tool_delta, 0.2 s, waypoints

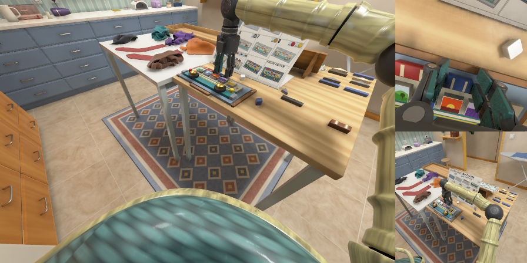R 125 278 638, 0 100 0, 68 0 -74, 52. Base. Camera 1135, 0 74 67, 100 0 0

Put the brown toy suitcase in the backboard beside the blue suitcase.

R501501488500500500500 B500500500
